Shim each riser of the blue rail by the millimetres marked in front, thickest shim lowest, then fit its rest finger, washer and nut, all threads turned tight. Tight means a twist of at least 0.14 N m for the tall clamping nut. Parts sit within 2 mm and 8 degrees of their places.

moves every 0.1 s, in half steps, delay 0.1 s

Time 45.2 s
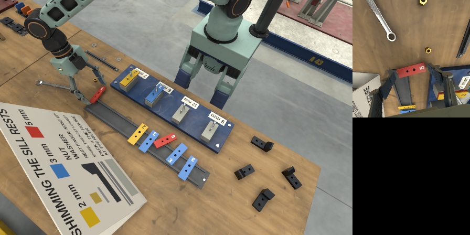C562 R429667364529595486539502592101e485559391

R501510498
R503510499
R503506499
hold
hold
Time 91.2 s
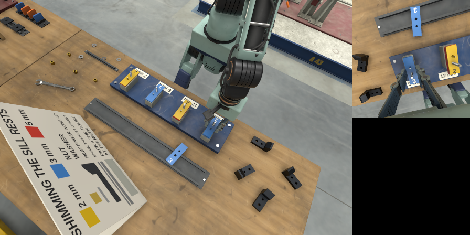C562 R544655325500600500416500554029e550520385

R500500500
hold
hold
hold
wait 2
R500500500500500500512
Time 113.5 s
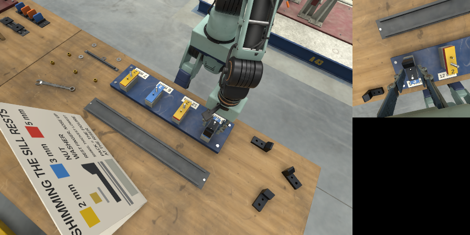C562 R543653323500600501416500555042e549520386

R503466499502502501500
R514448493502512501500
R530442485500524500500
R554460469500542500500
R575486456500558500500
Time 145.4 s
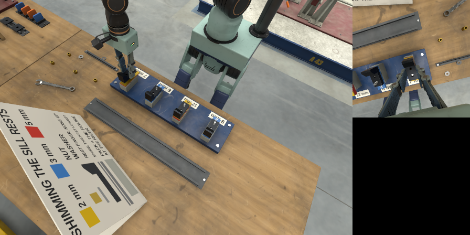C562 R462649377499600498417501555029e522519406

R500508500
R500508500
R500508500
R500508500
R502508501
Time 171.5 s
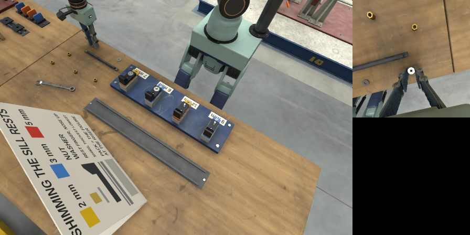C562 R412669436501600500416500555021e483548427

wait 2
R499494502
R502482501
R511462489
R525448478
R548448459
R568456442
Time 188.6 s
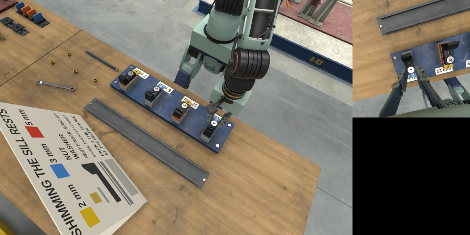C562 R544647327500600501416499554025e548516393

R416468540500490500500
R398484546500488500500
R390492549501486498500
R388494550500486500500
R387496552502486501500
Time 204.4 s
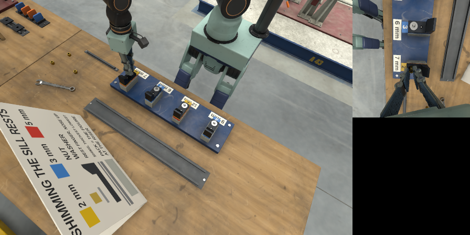C562 R464648380500600500463500407012e517519418

R500500500500614500500
R500500500500616500500
R500500500500616500500
R500500500498616499500
R500500500498616499500
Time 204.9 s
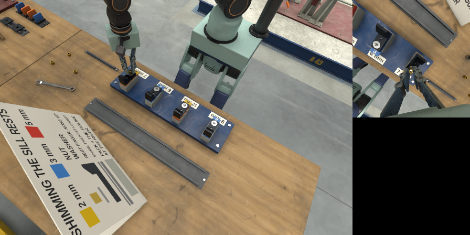C562 R464648380500600500401500489012e520518412

R500500500500616500500
R498500499500618500500
R498500499500616500500
R498500499500616500500
R498500499500614500500
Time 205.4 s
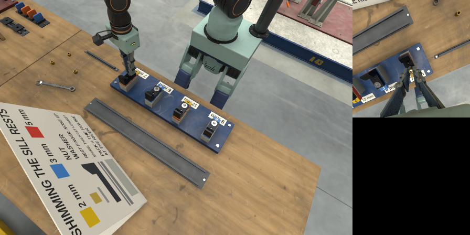C562 R464648380500600500444500583012e523518407

R497500501500614500500
R497500501500616500500
R497500501500618500500
R497500501500616500500
R497500501500616500500
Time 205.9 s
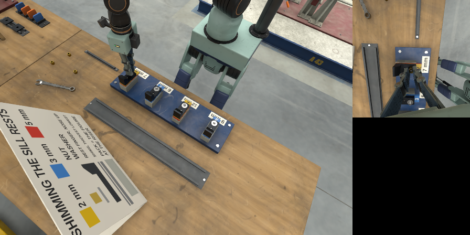C562 R464649380501600500548499588012e526519401

R497500501500616500500
R498500504500616500500
R498500504500616500500
R498500504500616500500
R499500502501616498500
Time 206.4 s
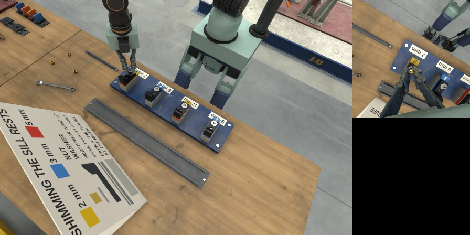C562 R464648380500600500600500499012e529520395

R499500502501618498500
R499500502501610498500
R501500503502568501500
R501500503502524501510
hold
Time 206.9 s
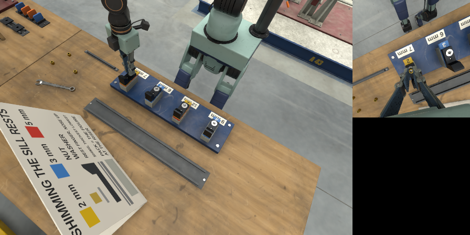C562 R464648380500600500573500431018e531522389

hold
hold
R500500500500492500500
R500500500500452500500
R500500500500408500500
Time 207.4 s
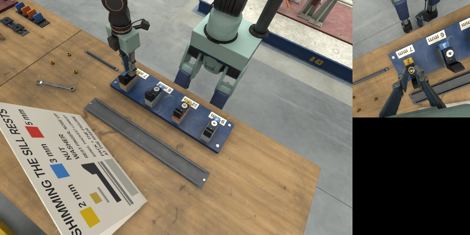C562 R464648380500600500582500443023e531521391

R500500500500388500500
R500500500500384500500
R498500499500384500500
R500500500500384500500
R500498500500382500500
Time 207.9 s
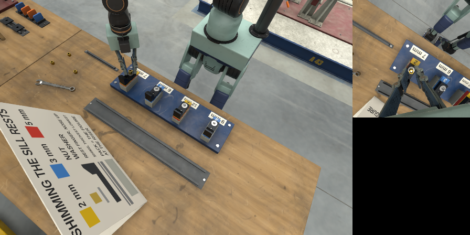C562 R464649380501600501589499546023e527520398

R500498500500384500500
R500500500500384500500
R500502500500384500500
R500500500500384500500
R500500500500384500500
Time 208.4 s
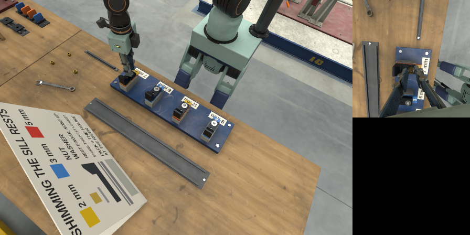C562 R464649380500600501501499600023e524519404

R500500500500384500500
R500500500500384500500
R500500500500384500500
R500500500500382500500
R500500500500384500500
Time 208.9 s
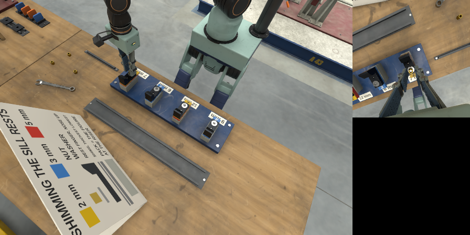C562 R464649380500600501412500547023e522518409

R500500500500384500500
R500500500500382500500
R500500500500382500500
R500500500500384500500
R500500500502386501500
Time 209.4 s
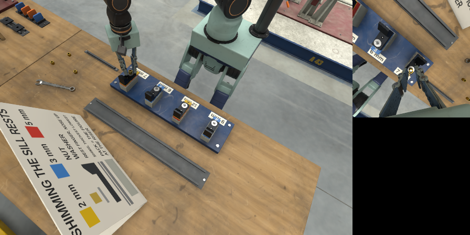C562 R464649380500600500424500435023e519518415

R500500500502384501500
R500500500501390498500
R500500500501432498500
R500500500500476500500
hold
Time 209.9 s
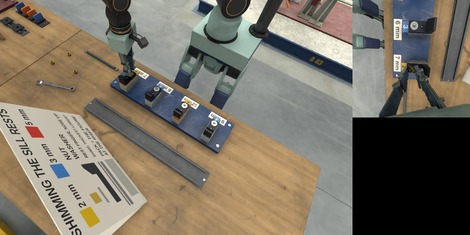C562 R464648380500600501478501403023e517519418

hold
R500500500500502500486
hold
hold
hold
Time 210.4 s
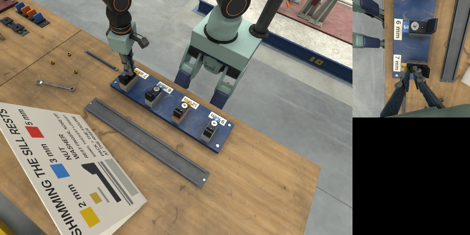C562 R464648380500600501477501403013e517519418

R501500503500508500500
R501500503500548500500
R502500501500592500500
R500500500500612500500
R500500500500616500500
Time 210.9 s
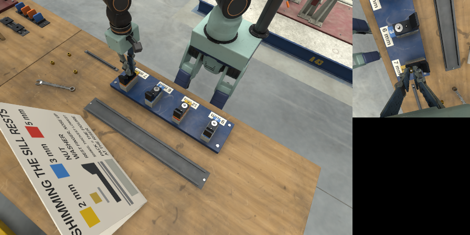C562 R464649380500600501428501430012e519519415

R500500500500616500500
R500500500500618500500
R500500500500616500500
R500500500499616502500
R500500500499616502500
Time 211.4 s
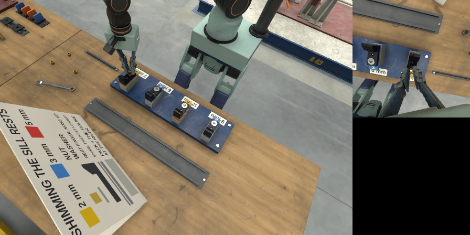C562 R464649380500600501405500531012e522518410

R500500500500616500500
R497500501500618500500
R497500501500616500500
R497500501500616500500
R497500501500616500500
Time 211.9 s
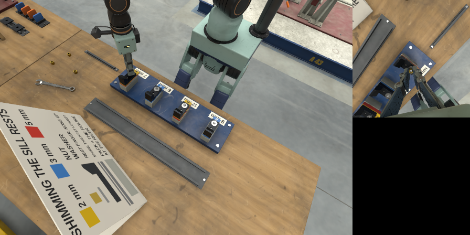C562 R464649380501600501484499599012e524519404

R497500501500616500500
R499500502500616500500
R499500502500616500500
R499500502500618500500
R499500502500618500500
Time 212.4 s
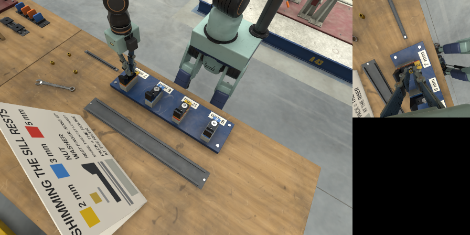C562 R464649380501600500587499550012e527519398

R499500502500616500500
R499500502500614500500
R499500502500616500500
R499500502501616498500
R499500502501608498500
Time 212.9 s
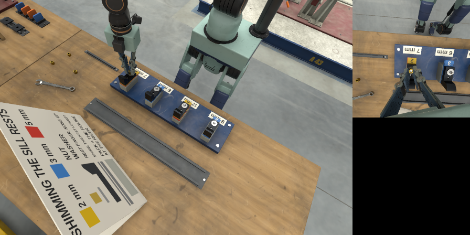C562 R464649380500600500590500457012e530521391

R499500502503568499500
R501500503502524501510
hold
R501500503500500500500
hold
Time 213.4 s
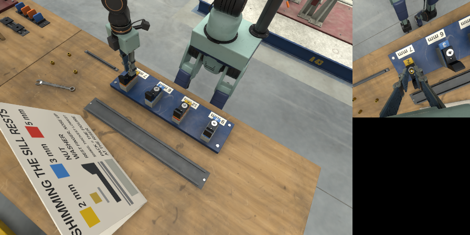C562 R464649381500600500573500431023e532522389

R499500497500492500500
R501500498500450500500
R500500500500408500500
R499500502500388500500
R500500500500384500500
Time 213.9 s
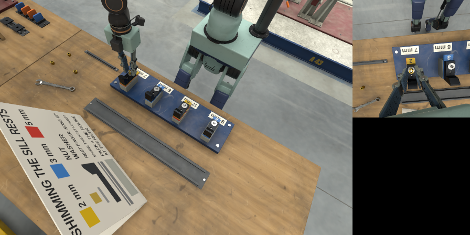C562 R464649380501600500598499482023e529521393

R500500500499384502500
R500500500499384502500
R500500500500384500500
R500500500500384500500
R500500500500382500500
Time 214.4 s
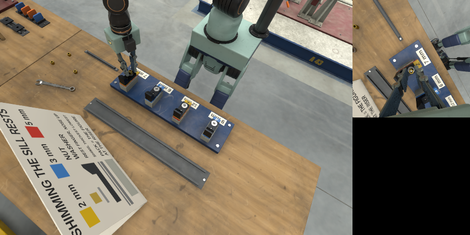C562 R464649380500600500561499579023e526519400

R501500503500384500500
R500500500500386500500
R500500500500384500500
R500500500499384502500
R500500500499384502500
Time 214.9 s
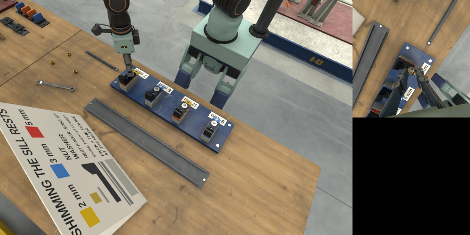C562 R464649380500600500458500591023e524518406

R500500500500384500500
R500500500503384499500
R500500500502384501500
R500500500500384500500e486500527
R500500500500384500500
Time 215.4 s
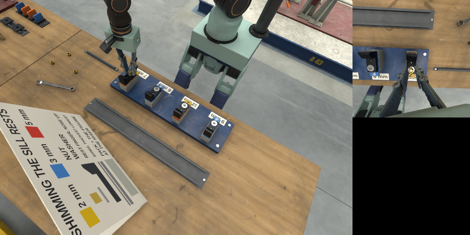C562 R464649380500600501400500505023e521518411

R499500502500384500500
R500500500500384500500
R500500500501384498500
R500500500501384498500
R500500500500392500500
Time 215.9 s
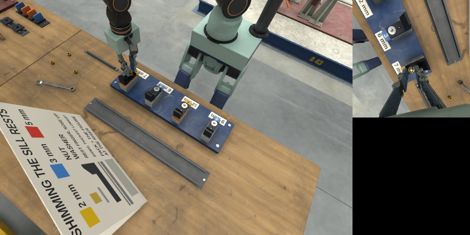C562 R464649380501600501450501414023e517519417

R500500500500434500500
R500500500500476500500
hold
hold
R500500500500500500486
hold
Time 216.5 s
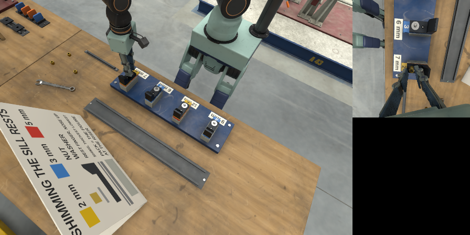C562 R464649380500600501477501403022e517519419

hold
hold
hold
R502500501
R502500501500508500500
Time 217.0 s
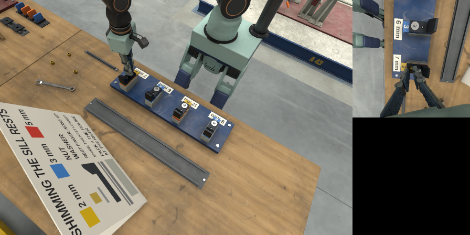C562 R464649380500600500478501403012e516519419

R502500501500550500500
R502500501500592500500
R502500501500612500500
R502500501500616500500
R502500501500618500500
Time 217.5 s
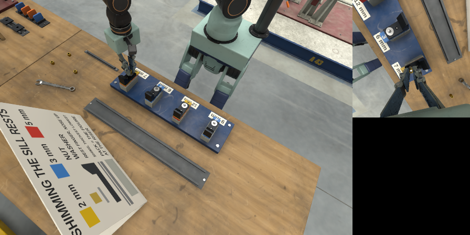C562 R464649380500600501415501448012e519519414

R500500500500616500500
R500500500500616500500
R500500500500616500500
R500500500500616500500
R500500500500616500500
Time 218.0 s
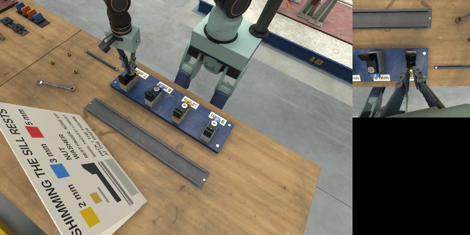C562 R464649380501600501414500551012e522518409

R498500499500616500500
R498500499500616500500
R497500501500618500500
R497500501500618500500
R497500501500618500500
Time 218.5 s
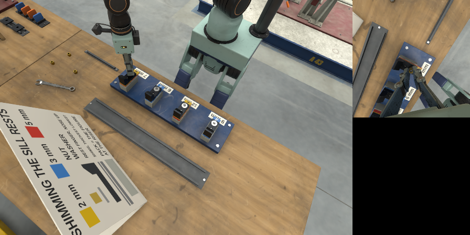C562 R464649380501600500517499599012e524519404

R497500501500616500500
R497500501500614500500
R498500504500616500500
R498500504500616500500
R498500504502618501500
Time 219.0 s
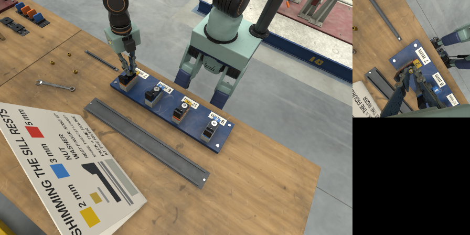C562 R464649380501600500591500541012e527520398

R498500504503618499500
R498500504501618498500
R500500504501616498500
R500500504503608499500
R501500503503568499500
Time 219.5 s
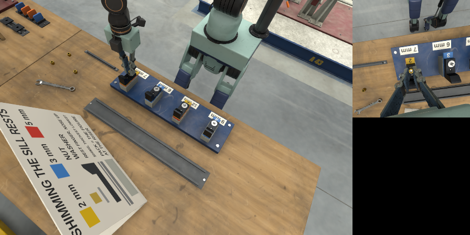C562 R464649380500600500580500439012e531522390

R501500503502524501510
hold
hold
hold
R500500500500490500500
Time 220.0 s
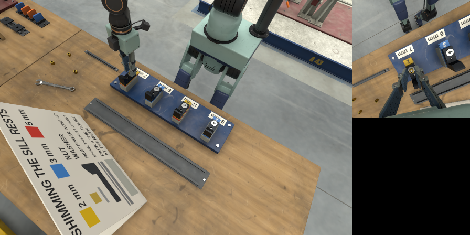C562 R464649380500600501573500431023e531522389

R500500500500450500500
R500500500500408500500
R500500500500388500500
R500500500500384500500
R500500500500384500500
